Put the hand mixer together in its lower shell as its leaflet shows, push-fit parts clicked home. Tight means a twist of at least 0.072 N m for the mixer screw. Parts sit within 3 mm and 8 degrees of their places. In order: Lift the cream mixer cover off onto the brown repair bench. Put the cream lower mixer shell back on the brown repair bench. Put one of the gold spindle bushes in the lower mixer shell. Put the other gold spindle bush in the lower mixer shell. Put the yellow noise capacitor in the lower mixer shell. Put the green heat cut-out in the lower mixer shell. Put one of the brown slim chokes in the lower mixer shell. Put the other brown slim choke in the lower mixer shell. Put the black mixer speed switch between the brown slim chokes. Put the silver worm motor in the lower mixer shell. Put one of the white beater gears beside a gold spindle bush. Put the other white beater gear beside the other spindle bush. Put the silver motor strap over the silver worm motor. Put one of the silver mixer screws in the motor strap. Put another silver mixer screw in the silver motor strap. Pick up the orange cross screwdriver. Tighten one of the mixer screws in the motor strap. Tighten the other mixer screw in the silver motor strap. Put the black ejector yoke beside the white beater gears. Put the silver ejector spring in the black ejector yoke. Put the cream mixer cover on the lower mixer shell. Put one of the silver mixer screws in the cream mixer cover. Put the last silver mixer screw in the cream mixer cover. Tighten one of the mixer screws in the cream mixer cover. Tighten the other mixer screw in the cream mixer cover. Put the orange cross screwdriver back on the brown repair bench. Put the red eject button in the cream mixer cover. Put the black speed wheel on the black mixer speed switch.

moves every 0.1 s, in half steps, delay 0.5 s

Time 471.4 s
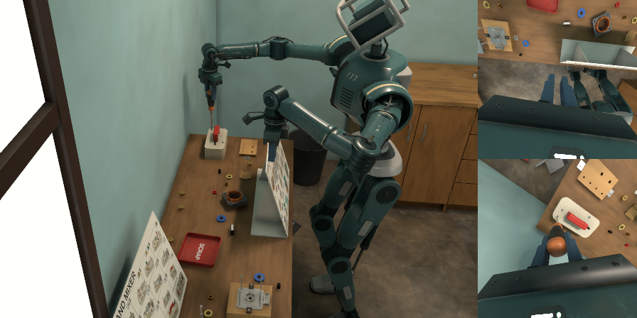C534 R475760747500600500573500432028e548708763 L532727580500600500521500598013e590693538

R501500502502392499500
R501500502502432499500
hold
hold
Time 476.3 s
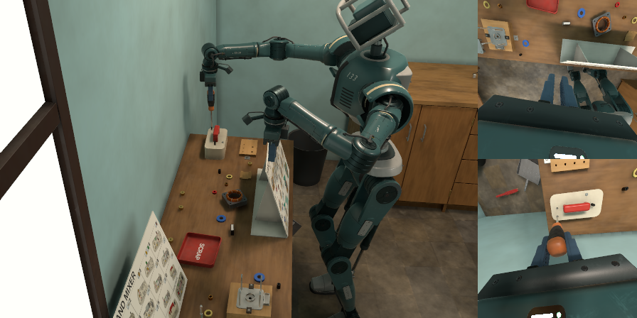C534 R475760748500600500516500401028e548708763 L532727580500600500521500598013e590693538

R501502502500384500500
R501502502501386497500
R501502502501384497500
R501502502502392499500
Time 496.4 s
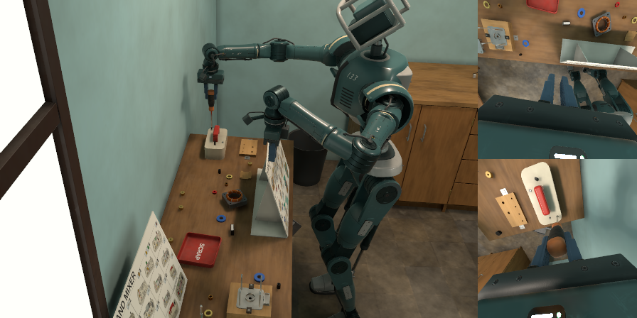C534 R475761748500600500402500518028e549710763 L533727580500600500521500598013e590693538

hold
R500500500
R500494500500492500500
R500492500499452498500
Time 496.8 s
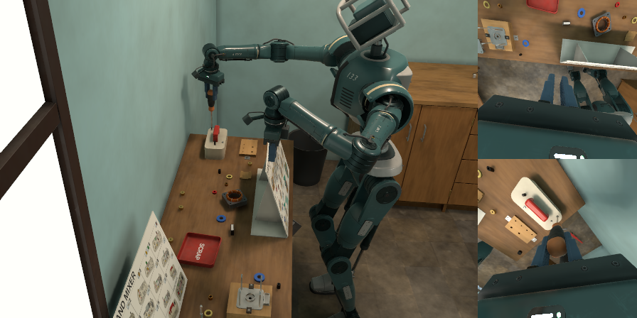C534 R475761748500600500420500561028e549711763 L533727580500600500521500598013e590693538

R500494500499408498500
R498498501499388498500
R498500501499384498500
R497500499499382498500
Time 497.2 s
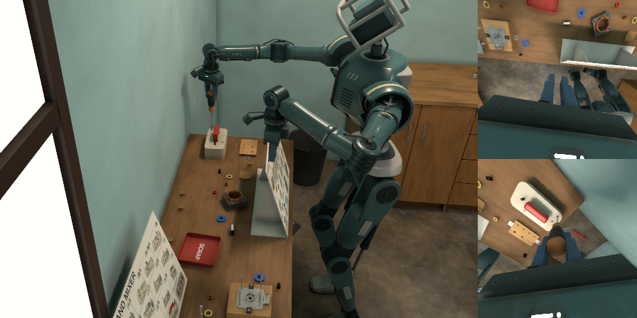C534 R475761747500600501424499565028e549711763 L532727580500600500521500598013e590693538

R498498501499384498500
R500498500499384498500
R499500498499384498500
R499500498499384498500
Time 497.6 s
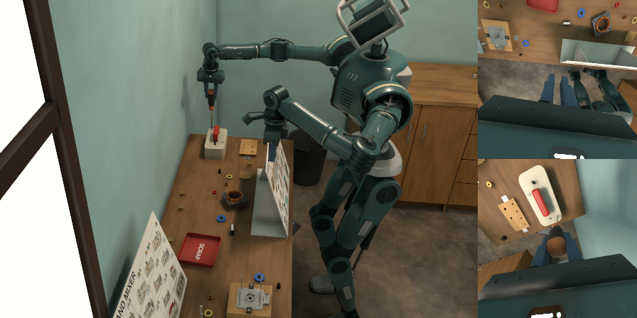C534 R475760748500600500401500512028e548710763 L532727580500600500521500598013e590693538

R499500498499384498500
R500500500499382498500
R500500500499382498500
R499498498499384498500
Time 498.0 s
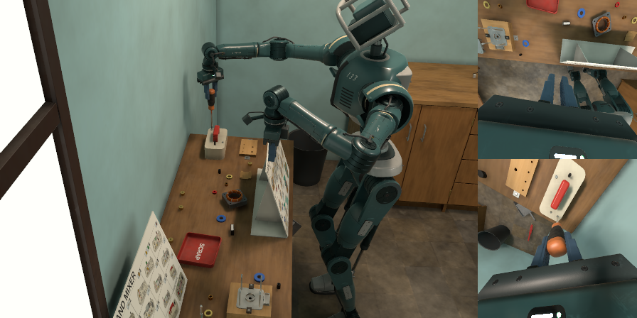C534 R475759748500600500429500430028e548709763 L532727580500600500521500598013e590693538

R501498497499384498500
R502500499499384498500
R502500499499384498500
R502500499499384498500
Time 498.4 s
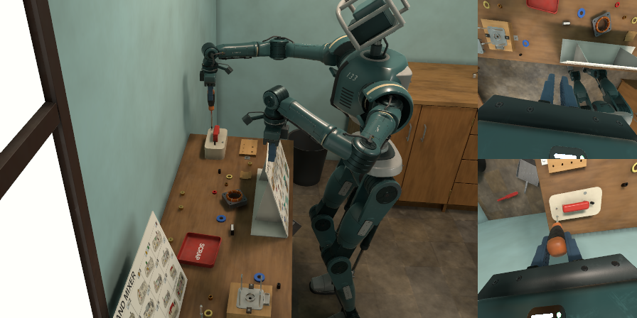C534 R475760747500600500510500401028e548708763 L532727580500600500521500598013e590693538

R500500500499384498500
R501500502499384498500
R503498501499384498500
R503498501499384498500
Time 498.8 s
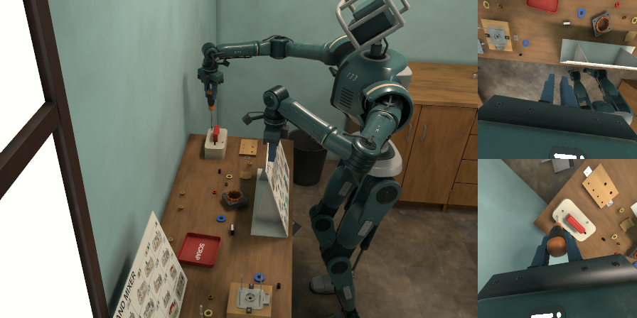C534 R475760747500600500584500446028e548707763 L532727580500600500521500598013e590693538

R500500500501390497500
R500500500501432497500
R500500500500478500500
hold
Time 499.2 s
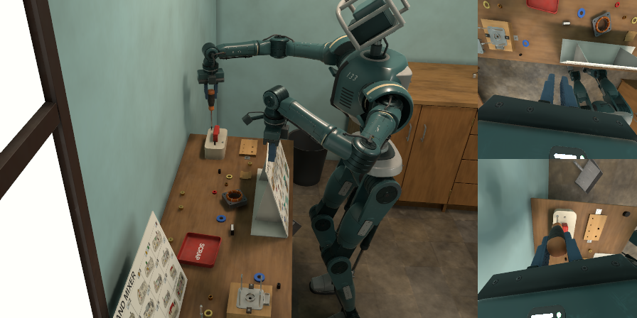C534 R475760747500600500595500531028e548706764 L532727580500600500521500598013e590693538

R500500500500500500500
hold
R500502500
R502510499
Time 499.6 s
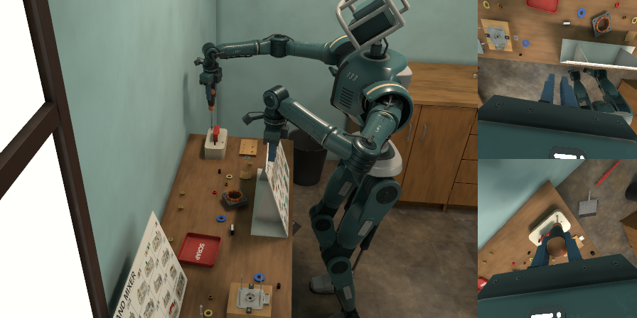C534 R475760747500600500550500587028e548706764 L532727580500600500521500598013e590693538

R502520499500504500500
R500520500500526500500
R500518500500552500500
R500514500500562500500
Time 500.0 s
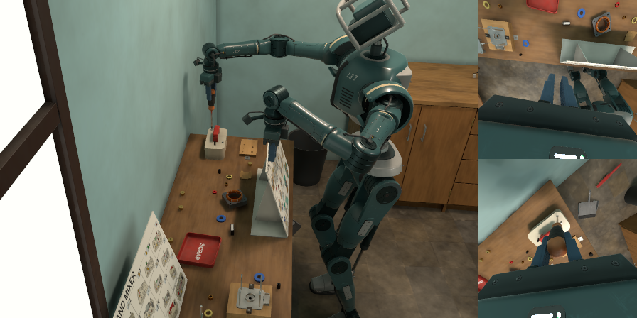C534 R475760747500600500548500588028e548706764 L532727580500600500521500598013e590693538

R498510501498564501500
R501510502498564501500
R500510500500564500500
R500508500500564500500
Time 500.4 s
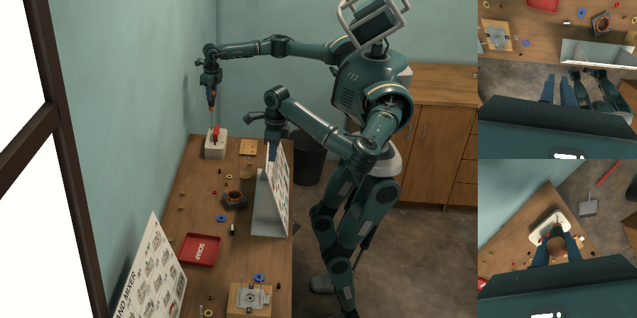C534 R476760747499600500555500583028e548706764 L533727580500600500521500598013e590693538

R500508500500564500500
R500508500500564500500
R500508500500566500500
R500508500500566500500
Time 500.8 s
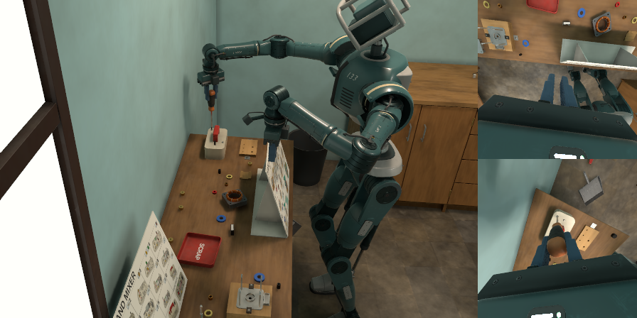C534 R475761747499600500588500548028e548707764 L533727580500600500521500598013e590693538

R500508500500564500500
R500508500498564501500
R500510500498564501500
R500510500500564500500
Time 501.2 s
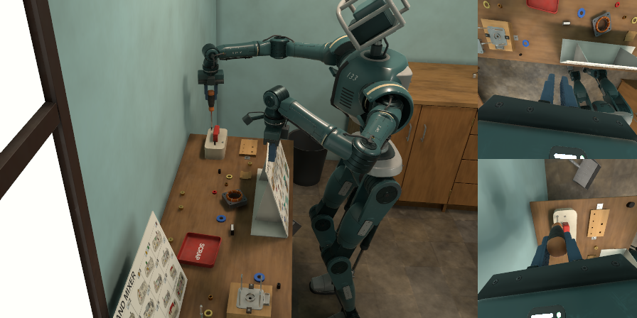C534 R475761747500600500600500502028e548707763 L533727580500600500521500598013e590693538

R500508500500564500500
R500508500500564500500
R500508500498564501500
R500508500498564501500
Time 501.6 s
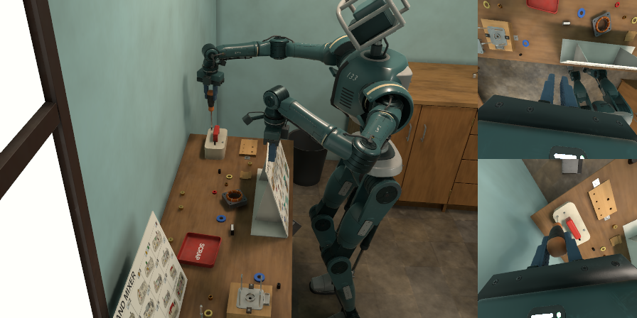C534 R475761747499600500589501454028e548707763 L533727580500600500521500598013e590693538

R500508500500564500500
R500508500500566500500
R500508500498564501500
R500508500498564501500
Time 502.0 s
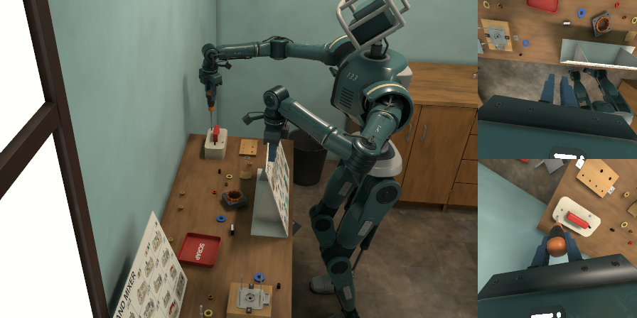C534 R475761747500600501557501418028e548708763 L532727580500600500521500598013e590693538

R500508500500562500500
R500508500500548500500
R500500500500480500500
hold
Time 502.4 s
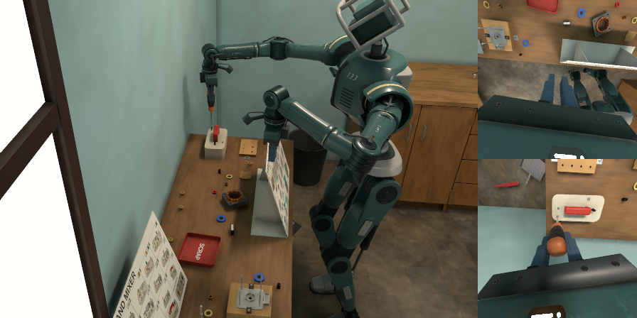C534 R475761747500600501512501401028e548708763 L533727580500600500521500598013e590693538

hold
hold
hold
R498494501
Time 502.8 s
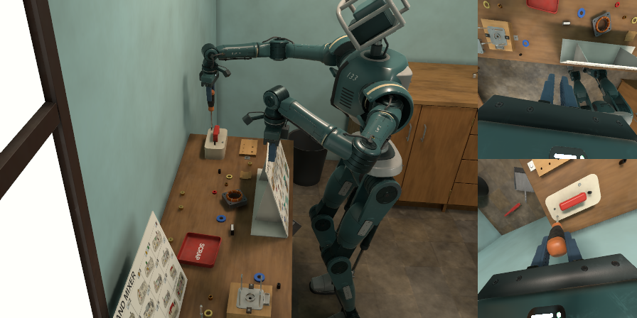C534 R475761747500600501470501405028e548709762 L533727580500600500521500598013e590693538

R498490501500494500500
R500492500500458500500
R501496497499420498500
R499498498499406498500
R499500498499404498500
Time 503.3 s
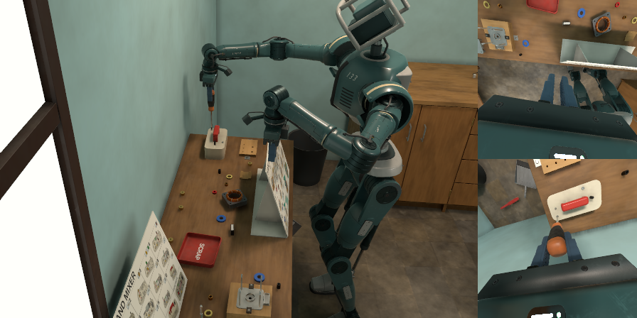C534 R475761747500600500486500401028e548708763 L532727580500600500521500598013e590693538

R502500499499402498500
R502500499499402498500
R502500499499402498500
R500500500499402498500
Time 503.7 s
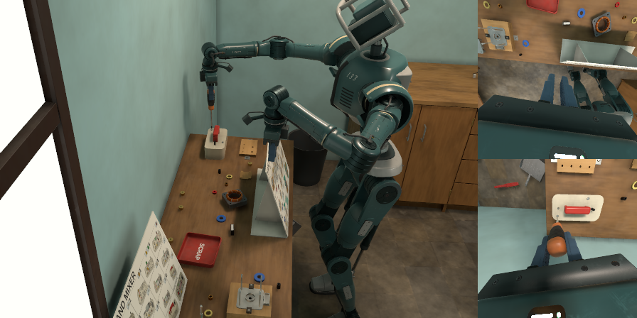C534 R475759747500600500526500404028e548708763 L532727580500600500521500598013e590693538

R500498500499402498500
R502498499501410497500
R502500499502444499500
R500500500500480500500
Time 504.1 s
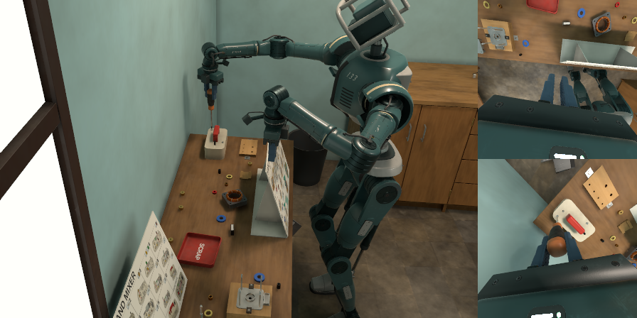C534 R475759747500600500585500447028e548707763 L532727580500600500521500598013e590693538

hold
hold
R500500500
R502510499
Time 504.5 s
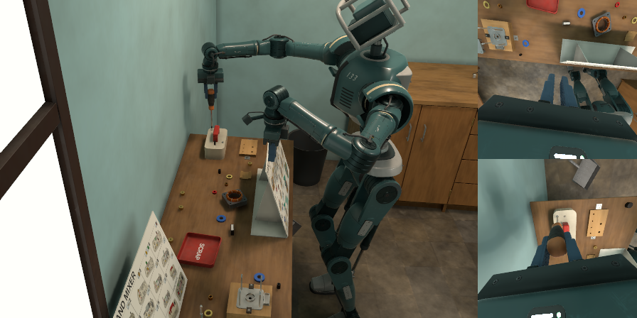C534 R475759747500600501599500513028e548706763 L532727580500600500521500598013e590693538

R501520497500504500500
R500518500500528500500
R500518500500552500500
R500514500500562500500
R500512500498564501500
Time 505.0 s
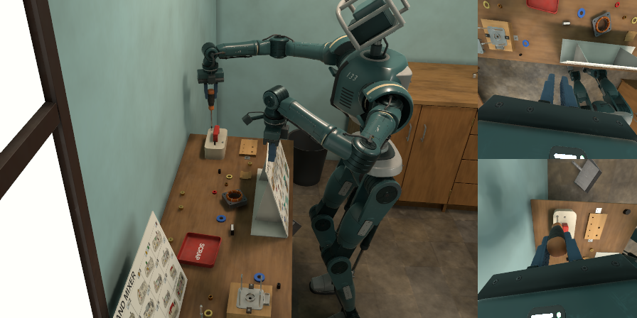C534 R475759747500600500599500517028e548706763 L532727580500600500521500598013e590693538

R501510502498564501500
R500508500500564500500
R500500500500496500500
hold
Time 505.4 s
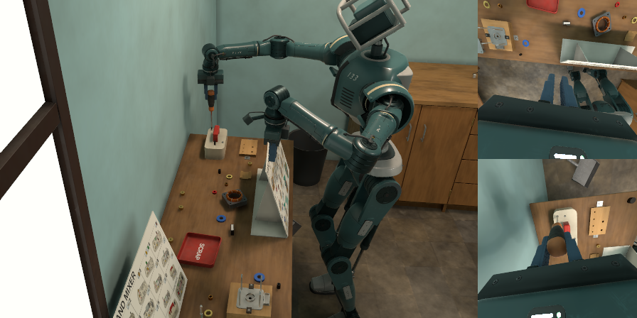C534 R475760747500600501600500496028e548707763 L533727580500600500521500598013e590693538

hold
R500500500500500500500
hold
hold
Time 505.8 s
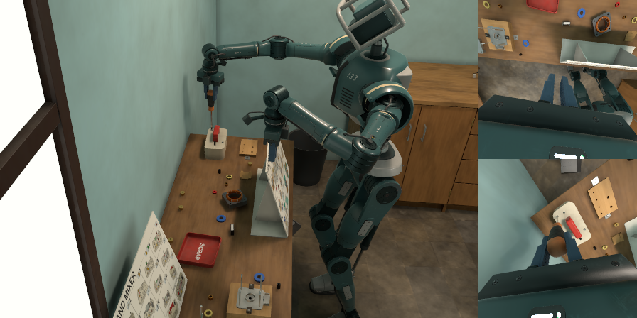C534 R475761747500600501587501451028e548707763 L533727580500600500521500598013e590693538

R500496500
R500490500500496500500
R500490500500466500500
R500496500499428498500
R500498500499408498500
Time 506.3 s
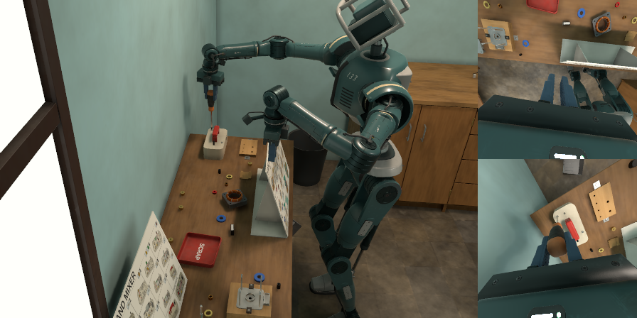C534 R475761747500600500593500464028e548707763 L532727580500600500521500598013e590693538

R500498500499402498500
R503500501501402497500
R503500501501402497500
R500500500499402498500
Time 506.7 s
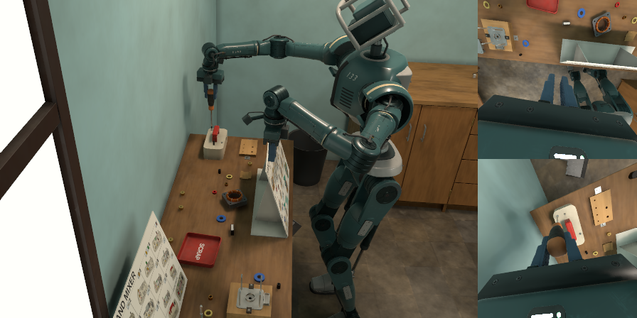C534 R475759747500600500598500482028e548707763 L532727580500600500521500598013e590693538

R501500502499402498500
R501500502499402498500
R501498502499406498500
R500498500501438497500
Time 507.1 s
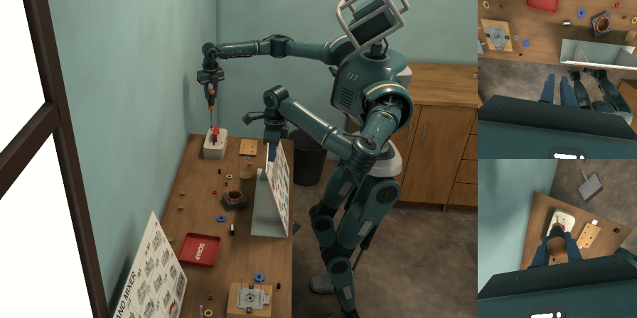C534 R475759747500600501585500553028e548706764 L532727580500600500521500598013e590693538

R500500500502476499500
R500500500500494500500
hold
hold
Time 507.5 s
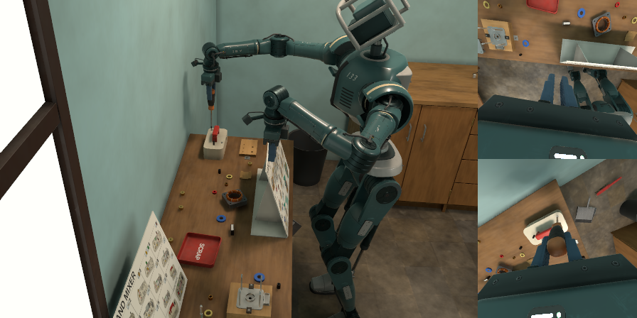C534 R475759747500600500525500597028e548705764 L532727580500600500521500598013e590693538

hold
R502510499
R502520499500502500500
R501520497500522500500
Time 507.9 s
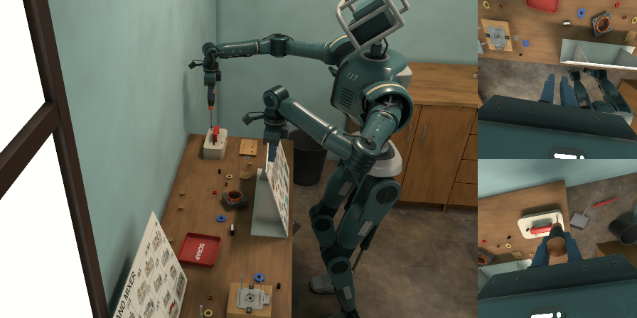C534 R475759747500600501506499600028e548705764 L532727580500600500521500598013e590693538

R500518500501548502500
R500516500500560500500
R498512501498564501500
R500510500500564500500
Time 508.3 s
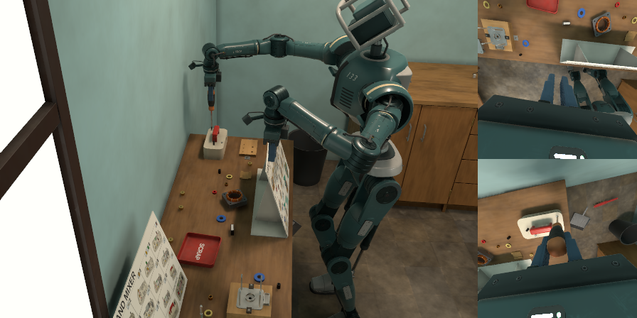C534 R475760747500600500506500600029e548705764 L532727580500600500521500598013e590693538

R500508500501564502500
R498500501500498500500
hold
hold
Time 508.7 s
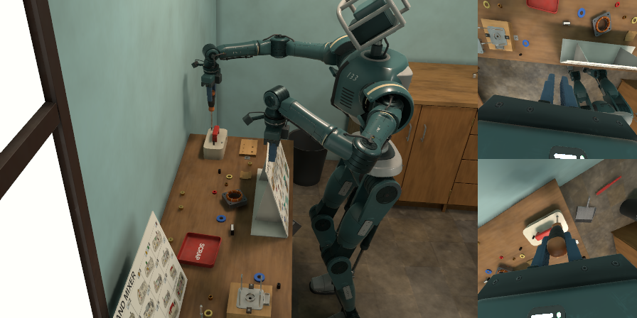C534 R475761747500600501540500592028e548706764 L533727580500600500521500598013e590693538

hold
hold
R500494500
R500490500500494500500
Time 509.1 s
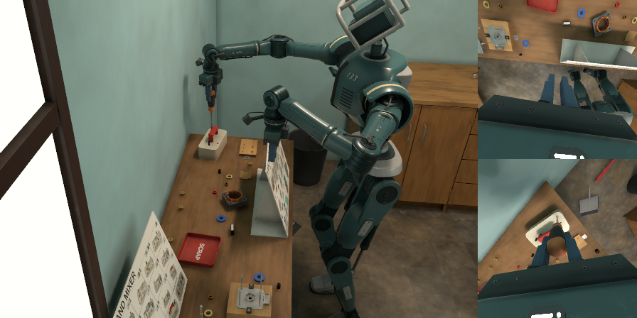C534 R475761747500600500555500583028e548706764 L532727580500600500521500598013e590694538

R501492502500466500500
R501496502499436498500
R500498500501422497500
R500500500501426497500
R500500500499454498500
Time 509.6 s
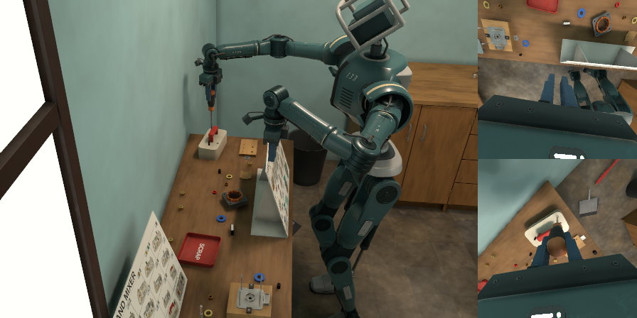C534 R475760747500600501555500584028e548706764 L532727580500600500521500598013e590693538

hold
R500498500500498500500
hold
R502502499
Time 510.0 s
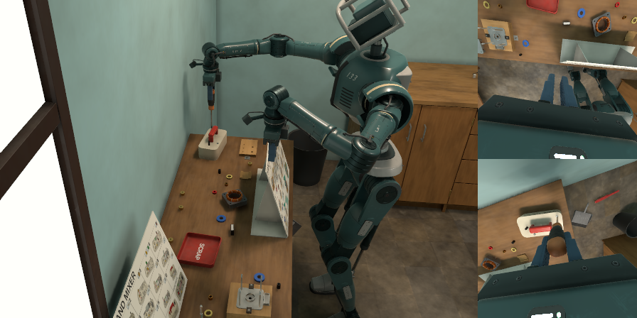C534 R475759747500600501510499600028e548705764 L532727580500600500521500598013e590693538

R502512499
R500520500500504500500
R500518500501528502500
R500516500501552502500
R499512503500562500500
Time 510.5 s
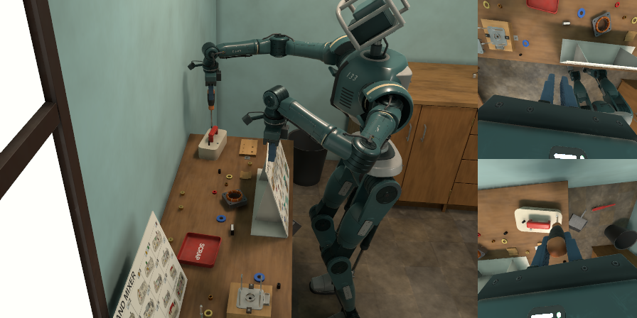C534 R475759747500600501496499600028e548705764 L532727580500600500521500598013e590693538

R499512503500564500500
R501510502501564502500
R500510500501564502500
R498508501501564502500
